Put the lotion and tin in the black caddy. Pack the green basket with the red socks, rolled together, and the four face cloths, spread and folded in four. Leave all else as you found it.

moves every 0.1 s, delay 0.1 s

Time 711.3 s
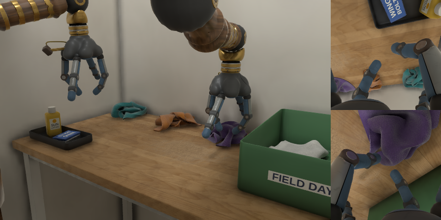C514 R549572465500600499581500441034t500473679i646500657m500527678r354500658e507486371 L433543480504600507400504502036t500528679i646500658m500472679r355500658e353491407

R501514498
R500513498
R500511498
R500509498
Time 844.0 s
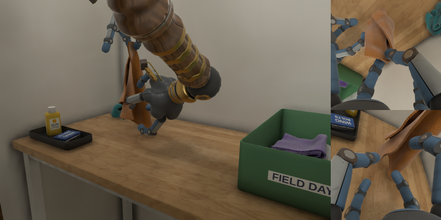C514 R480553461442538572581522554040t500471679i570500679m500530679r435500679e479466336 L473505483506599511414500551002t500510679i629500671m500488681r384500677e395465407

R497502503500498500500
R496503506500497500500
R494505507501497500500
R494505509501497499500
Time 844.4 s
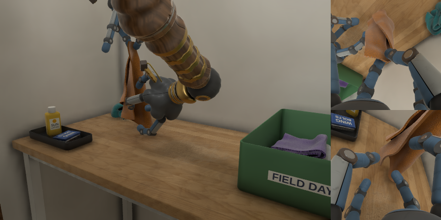C514 R479554463440537571580522556040t500471679i570500679m500530679r435500679e481467339 L473505483506599511414500551002t500510679i629500671m500488681r384500677e395465407

R493506509500496499500
R492506509500496499500
R491505509500497499500
R491505509
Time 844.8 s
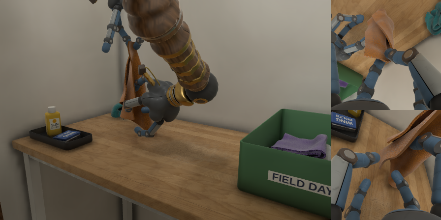C514 R476557467436537568577521561040t500471679i570500679m500530679r435500679e486466346 L473505483506599511414500551002t500510679i629500671m500488681r384500677e395465407

R490505507
R490504507
R491503506500500500500
R493502504
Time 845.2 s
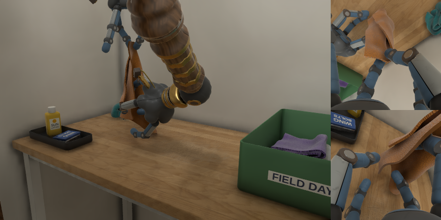C514 R472560471436537567576521562040t500471679i570500679m500530679r435500679e488466350 L473505483506599511414500551002t500510679i629500671m500488681r384500677e395465407

R496501503
R498501501
hold
R499499499
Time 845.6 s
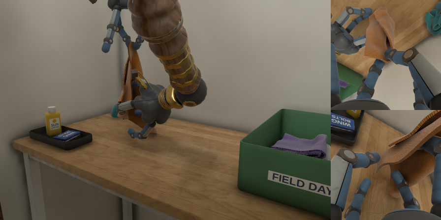C514 R470561473436537567576521562040t500471679i570500679m500530679r435500679e488465352 L473505483506599511414500551002t500510679i629500671m500488681r384500677e395465407

hold
hold
hold
hold
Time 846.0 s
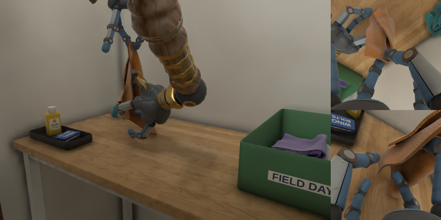C514 R470561473436537567576521562040t500471679i570500679m500530679r435500679e488465352 L473505483506599511414500551002t500510679i629500671m500488681r384500677e395465407

hold
hold
hold
hold
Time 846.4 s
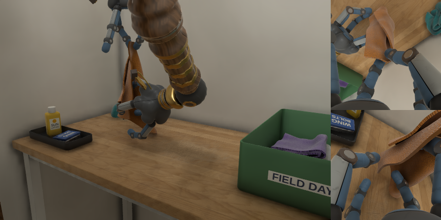C514 R470561473436537567576521562040t500471679i570500679m500530679r435500679e488465352 L473505483506599511414500551002t500510679i629500671m500488681r384500677e395465407

hold
Ri497500500
Ri496500502
hold
Ri497500502
Ri495500501
Ri494500500
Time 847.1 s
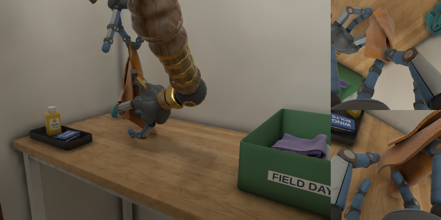C514 R470561473436537567576521562040t500471679i566500681m500530679r435500679e488465352 L473505483506599511414500551002t500510679i629500671m500488681r384500677e395465407

Ri493500500
Ri493500500
Ri494500500
Ri494500500
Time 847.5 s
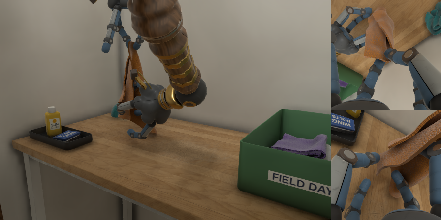C514 R470561473436537567576521562040t500471679i559500681m500530679r435500679e488465352 L473505483506599511414500551002t500510679i629500671m500488681r384500677e395465407

Ri494500500
Ri494500500
Ri494500500
Ri494500499
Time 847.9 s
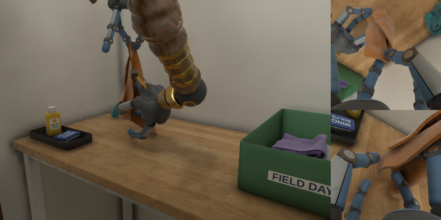C514 R470561473436537567576521562040t500471679i552500681m500530679r435500679e488465352 L473505483506599511414500551002t500510679i629500671m500488681r384500677e395465407

R499499500i493500499
Ri494500499
R498500500i494500499
R498500500i494500499
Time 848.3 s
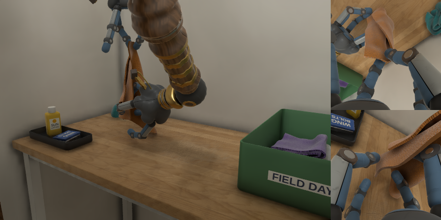C514 R470560473436537567576521562040t500471679i544500680m500530679r435500679e488465352 L473505483506599511414500551002t500510679i629500671m500488681r384500677e395465407

R498499501i494500499
Ri494500499
hold
R498500500
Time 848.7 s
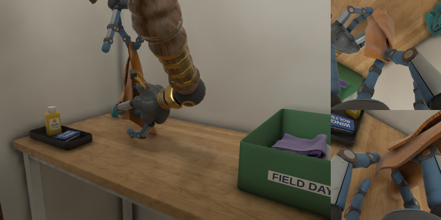C514 R470561474436537567576521562040t500471679i537500679m500530679r435500679e488465353 L473505483506599511414500551002t500510679i629500671m500488681r384500677e395465407

Ri499500500
R498499500
R498499500
R498500500
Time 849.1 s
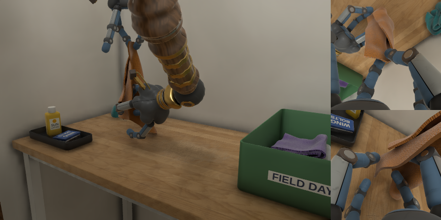C514 R469561474436537567576521561040t500471679i535500679m500530679r435500679e488465353 L473505483506599511414500551002t500510679i629500671m500488681r384500677e395465407

hold
R499499500
R499499500
R499499500
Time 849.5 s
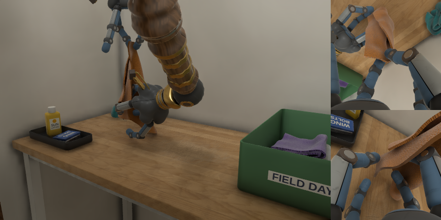C514 R469561474436537567576521562040t500471679i535500679m500530679r435500679e489465353 L473505483506599511414500551002t500510679i629500671m500488681r384500677e395465407

hold
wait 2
R498500500
R497500502
R496500502
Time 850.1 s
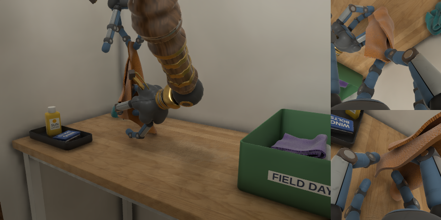C514 R468561475436537567576521562040t500471679i535500679m500530679r435500679e489465354 L473505483506599511414500551002t500510679i629500671m500488681r384500677e395465407

R497500502
hold
hold
hold
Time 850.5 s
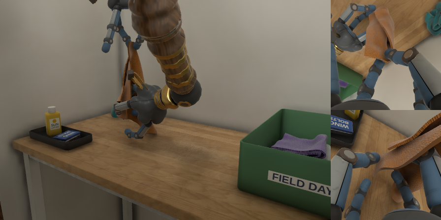C514 R467561476436537567576521562040t500471679i535500679m500530679r435500679e489465355 L473505483506599511414500551002t500510679i629500671m500488681r384500677e395465407

hold
Rt500504500m500497500
Rt500505500
Rt500505500m500497500
Rt500505499m500497500
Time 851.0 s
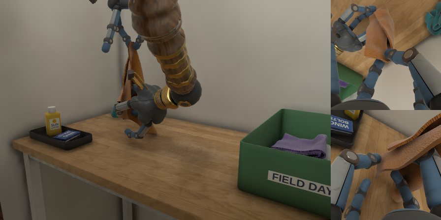C514 R467561476436537567576521562033t500475679i535500679m500528679r435500679e489465355 L473505483506599511414500551002t500510679i629500671m500488681r384500677e395465407

Rt500505499m500497500
Rt500505499m500497500
Rt500505499m500497500
Rt500505499m500497500
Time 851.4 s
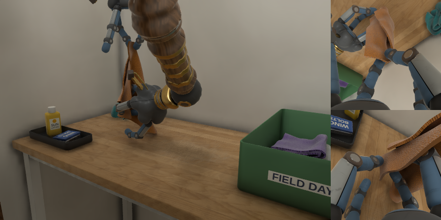C514 R467561476436537567576521562024t500481678i535500679m500524679r435500679e489465355 L473505483506599511414500551002t500510679i629500671m500488681r384500677e395465407

Rt500505499m500497500
Rt500505499m500497500
Rt500505499m500497500
Rt500505499m500497500
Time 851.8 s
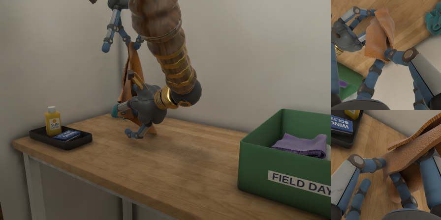C514 R467561476436537567576521562014t500487677i535500679m500521680r435500679e489465355 L473505483506599511414500551002t500510679i629500671m500488681r384500677e395465407

Rt500505499m500497500
Rt500505499m500497500
Rt500505499m500497500
Rt500504499m500496499
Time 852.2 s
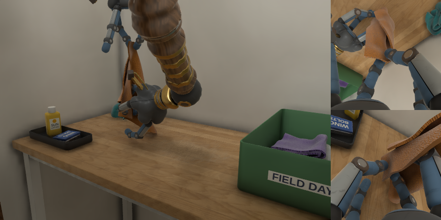C514 R467561476436537567576521562004t500494675i535500679m500518680r435500679e489465355 L473505483506599511414500551002t500510679i629500671m500488681r384500677e395465407

Rm500496499
Rm500495498
Rt500503498m500495498
Rm500495498
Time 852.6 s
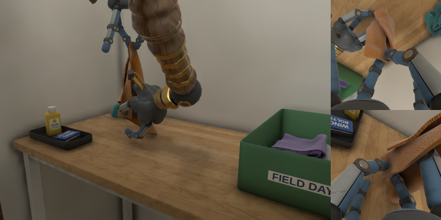C514 R467561476436537567576521562002t500494676i535500679m500516679r435500679e489465355 L473505483506599511414500551002t500510679i629500671m500488681r384500677e395465407

Rm500495498
Ri503500499m500495498
hold
Rm500494498
Rt500503498i503500500
Ri504500500m500494497
Ri504500500m500493497
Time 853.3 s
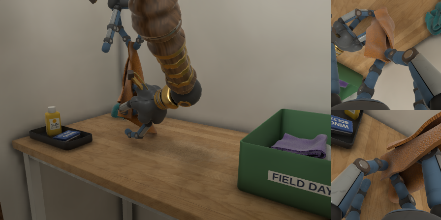C514 R467561476436537567576521562002t500493677i538500678m500514680r435500679e489465355 L473505483506599511414500551002t500510679i629500671m501488681r384500677e395465407

Ri504500500
Rt500504497i505500500
Ri505500501
Rt500505497i505500501
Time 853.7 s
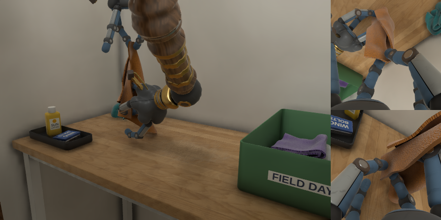C514 R467561476436537567576521562001t500493677i543500678m500514680r435500679e489465355 L473505483506599511414500551002t500510679i629500671m501488681r384500677e395465407

Ri505500501
Ri505500500
Ri504500500
Ri504500500
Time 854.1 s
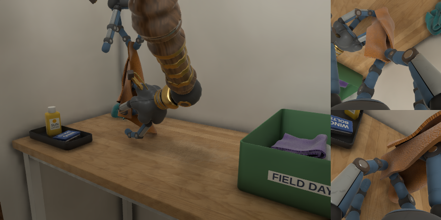C514 R467561476436537567576521562001t500493677i549500679m500514680r435500679e489465355 L473505483506599511414500551002t500510679i629500671m501488681r384500677e395465407

Ri505500500
Ri505500500
Ri505500500
Ri505500500
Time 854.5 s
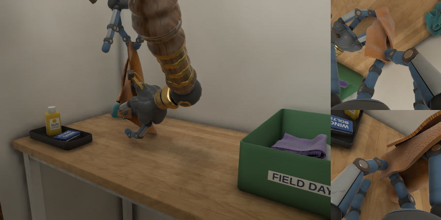C514 R467561476436537567576521562001t500493677i554500679m500514680r435500679e489465355 L473505483506599511414500551002t500510679i629500671m501488681r384500677e395465407

hold
hold
hold
R503500497500500499500t500504497 L500500499500499500500
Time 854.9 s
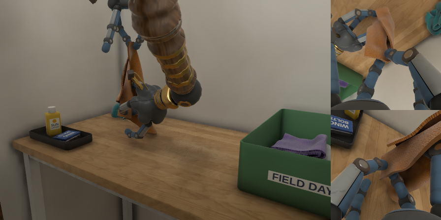C514 R467561476436537567576521562001t500493677i559500679m500514680r435500679e489465355 L473505483506599511414500551002t500510679i629500671m501488681r384500677e395465407

R507500495499500498500 L500501499500497499500
R511499493497499497500t500505497 L501502498499495499500
R514499491496499495500t500505497m500493497 L502502498499494499500
R516499489496499494500 L502503498500493499500
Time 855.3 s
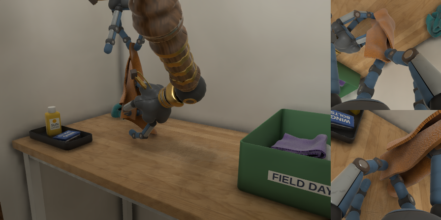C514 R472561474437542565576520562001t500493676i559500679m500514680r435500679e489465353 L473506482506599510411501546002t500510679i629500671m501488681r384500677e395465407

R518498489496498494500 L502504497500492500500
R519497489496498494500 L502504498499491500500
R519497489496499494500 L503503498499492499500
R518496490496499494500 L502503498500492499500
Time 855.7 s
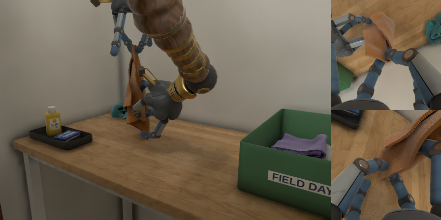C514 R480561469440552561577516562000t500494676i559500679m500514680r435500679e487466348 L474508482505599510406502535002t500510679i629500671m501488681r384500677e395465407

R518495490495499494500 L502504498500492499500
R518494490495499494500 L502504498499492499500
R517494491496498494500 L502503498499492499500
R517494491496498494500 L502504498499492499500
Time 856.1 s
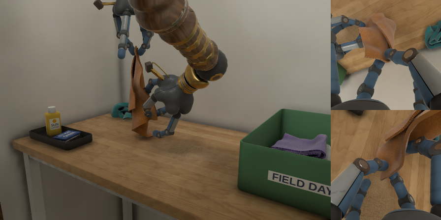C514 R489559464444561556577514562000t500494676i559500679m500514680r435500679e485466344 L476510481505599510403503522002t500510679i629500671m501488681r384500677e396465407

R517495491496499494500 L502504498499491499500
R517494491495499494500 L502503498500491500500
R516493491495498494500m500493496 L502503498500492500500
R516492492496498493500 L502504498499492499500
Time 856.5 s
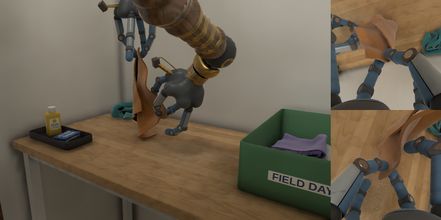C514 R496558461448569551577511563000t500494676i559500679m500514680r435500679e484466342 L477512481505599509401504510002t500510679i629500671m502488681r384500677e397465407

R516492492496499493500 L501504498499492499500
R515492492495499494500 L501504498500492499500
R514491492495499494500t500504497 L502504498500492499500
R514490493496498494500 L502504498499492499500
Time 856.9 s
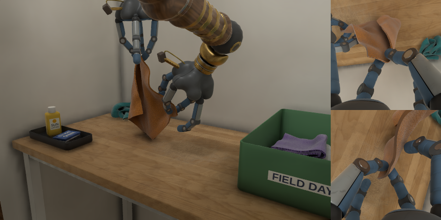C514 R504555457455577545577508564000t500494676i559500679m500514680r435500679e483466341 L478514480505599509400505498002t500510679i629500671m502488681r384500677e397465407

R514490494496498494500 L501503498499491499500
R514489494495499494500t500505497 L501504498499491500500
R513488494495499494500 L502504498500492500500
R512488495496498494500 L502503499500492499500
